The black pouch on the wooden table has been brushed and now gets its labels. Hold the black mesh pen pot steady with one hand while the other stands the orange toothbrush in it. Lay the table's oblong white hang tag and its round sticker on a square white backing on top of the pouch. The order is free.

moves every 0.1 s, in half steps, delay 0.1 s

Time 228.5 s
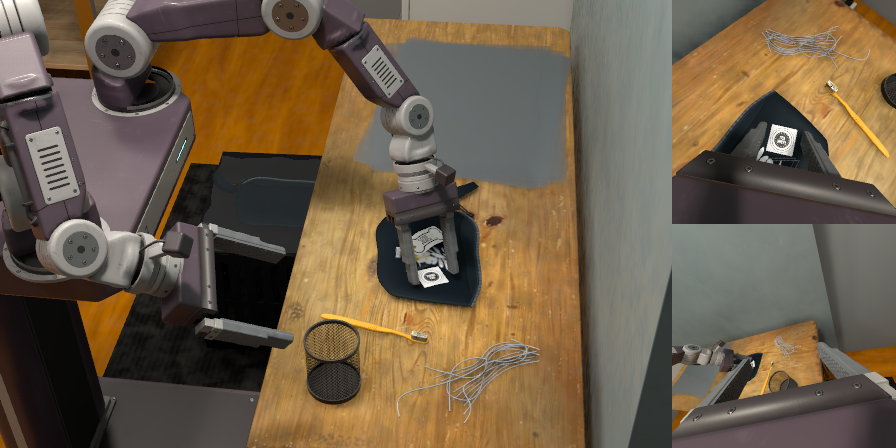C541 R472725479581554523510526404110e400639499 L525797562515589458406499465059e474689598

hold
R503522506501494494500 L500486504
R511546513501486488500 L497470506500498498500
R516574520504480482500 L490456499500496500500
R516592524504478476500 L481454486502492502495
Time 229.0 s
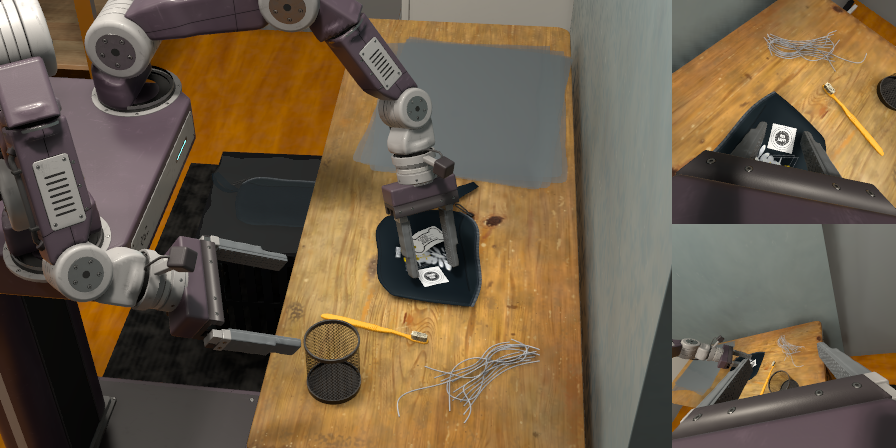C541 R474731481582549529518526405110e403642493 L525793562516589458407500464059e473686598

R514600527500482474500 L471468465504484502500
R509602531499488472500 L463484446504476502491
R501602536494494473500 L456496432504470504500
R495602538492500477500 L452500425504468504496
R490600541490504481500 L450502425506468505500
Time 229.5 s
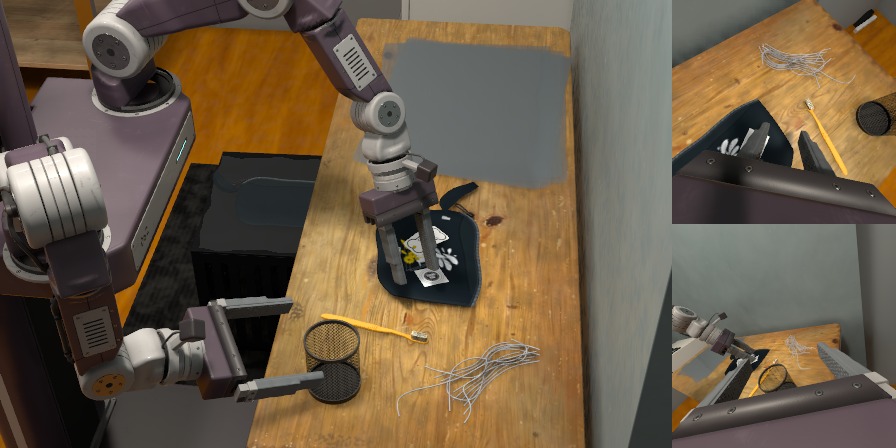C541 R476756488587529539535518408110e417670462 L517787550522591465415499447046e466676589

R484598545487506483500 L452502427506470503500
R477596550485508489500 L461502440504474502500
R475590552485510493500 L472502455502480502500
R478572546486508497500 L484502476
R481552536490506499500 L495502493498496500497
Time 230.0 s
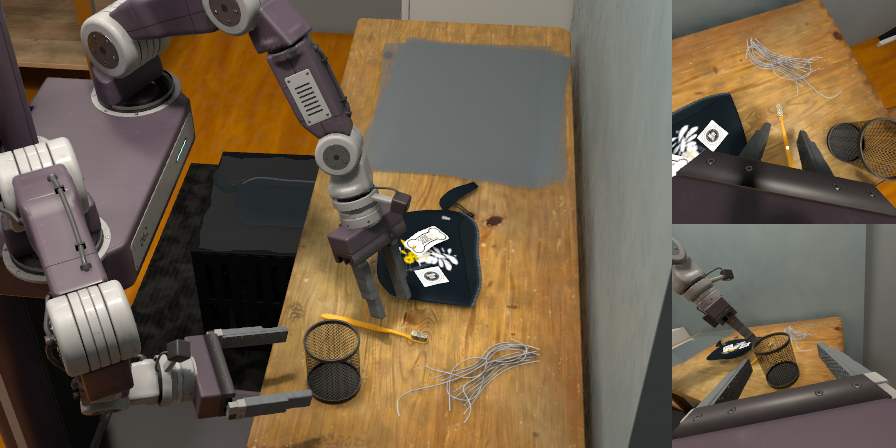C541 R472781500593522530530503405110e421708451 L507787534527593474429500429046e457673575

R488528521 L500500500498500500497
R495512508498500500500
hold
hold
R500500502
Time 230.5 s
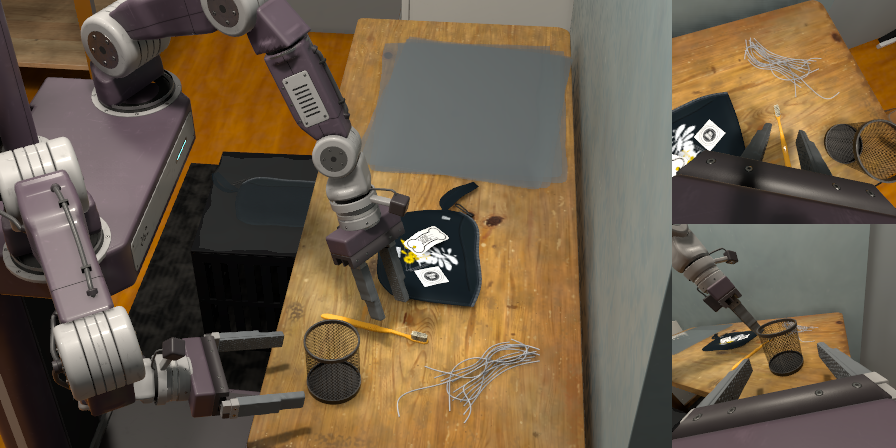C541 R470786504593522528529500404110e421719452 L507787534527592473430500429043e457673574

hold
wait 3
L498502502
L498502504
L498502504
hold
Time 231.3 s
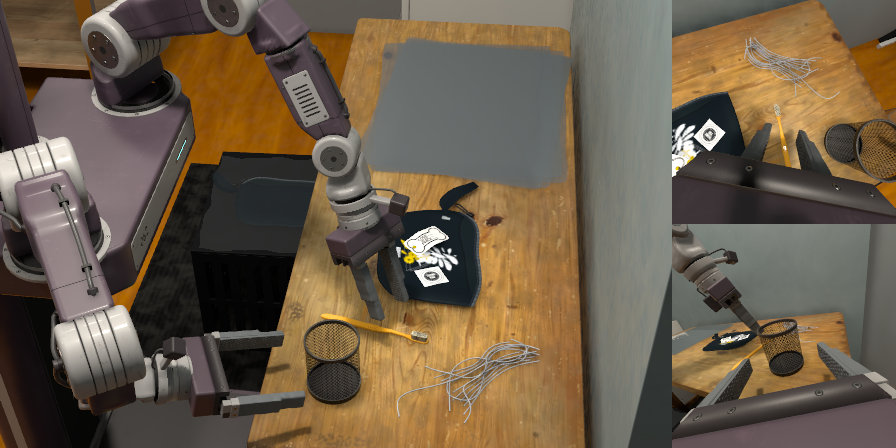C541 R470785504593522528529500404110e421718452 L506787534527592473430500429043e457673574

hold
R512506505 L502514500502498502500
R527510510 L506526497
R545512518 L513540493500498500500
R556514521 L515548491
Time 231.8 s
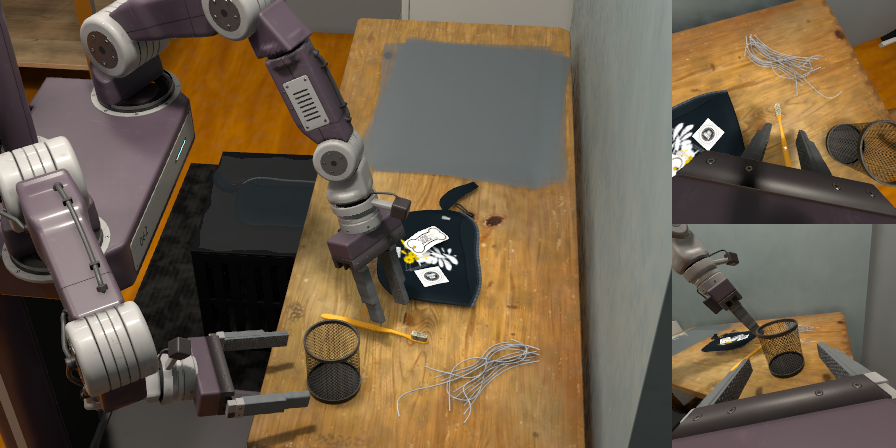C541 R473786505593522528529500404110e426719455 L507789534526593474430500428043e458676573

R562516524 L513546493500498500500
R560516523 L509534493
R549512518 L504522496498498498500
R535508513 L502514498
R517506508 L500508500
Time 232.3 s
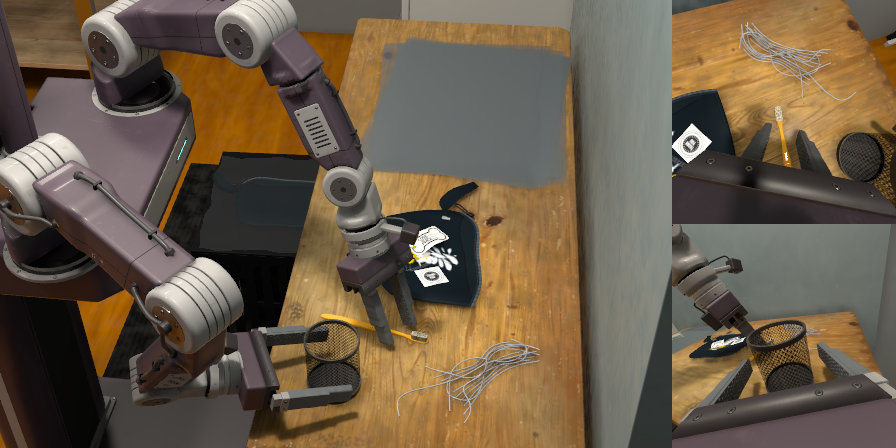C541 R488790510593522529529500404110e447719472 L510799532527593474431500427043e461685571

R506502503 L500502500500500500500
hold
hold
hold
R498502502500500500465 L498502502500500500460
L498502502500500500460
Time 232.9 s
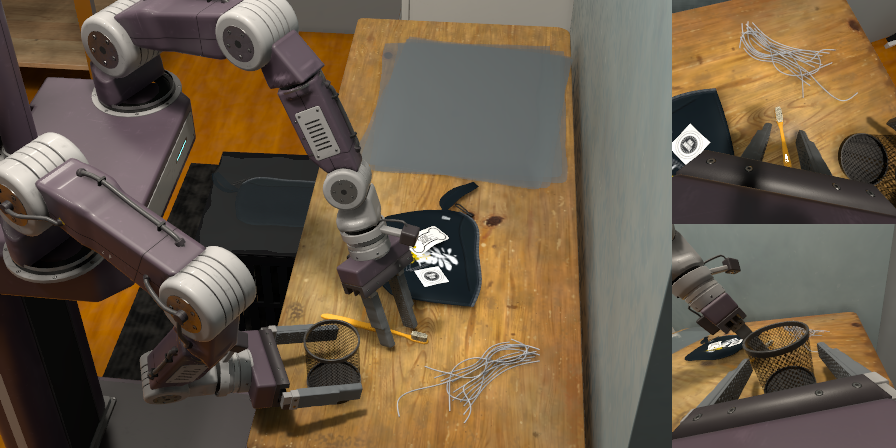C541 R490790511593522528529500404110e449719475 L510800532527593474432500427043e461685571

L498502500500500500460
R500502500 L498502500500500500483
hold
hold
L500496502
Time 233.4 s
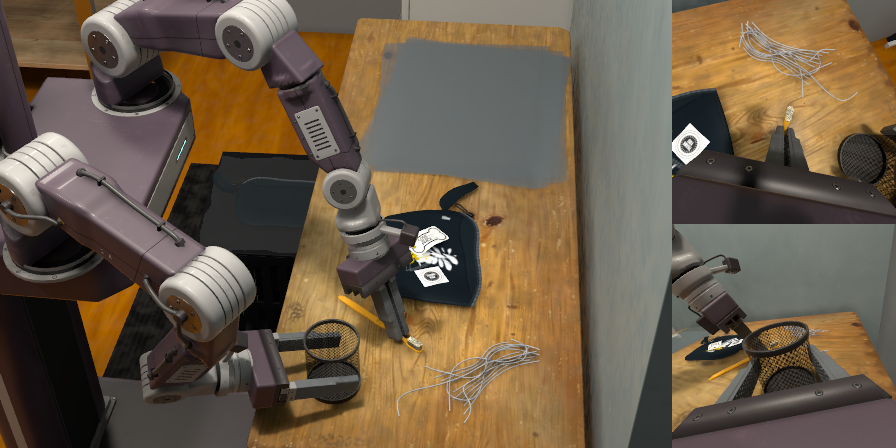C541 R490790511593522528529500404079e449719475 L510800532527593474432500427004e461685571

L500486502
L500472500
L498458502
L498456502
L500464502
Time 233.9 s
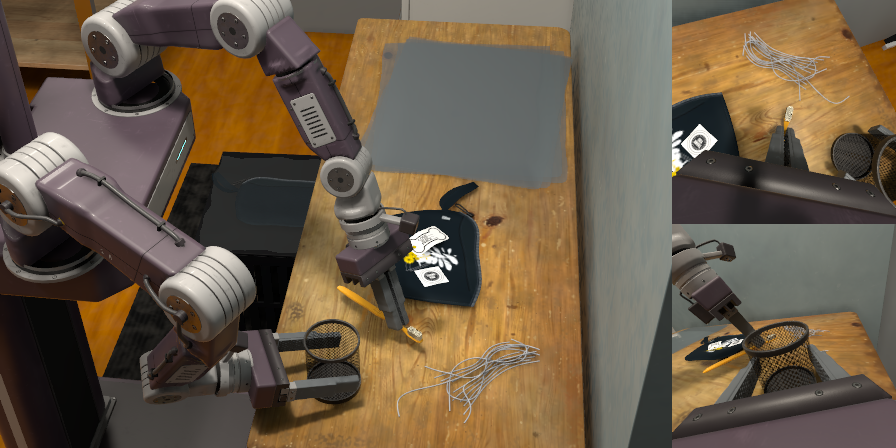C541 R490790511593522528529500404079e449719475 L510793532527593474432500427004e460681572

L500480502
L500492500
hold
hold
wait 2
L491482489496508502500
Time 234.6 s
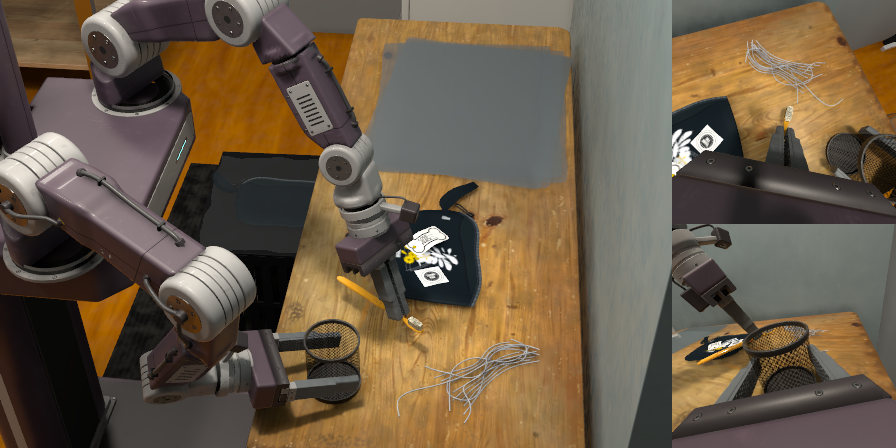C541 R490790511593522528529500404079e449719475 L510789532527593474432500427004e458677573

L482460476490516505500
L471438461479524510500
L464422449471530511500
L461416440463534509500
L461418440457534504500
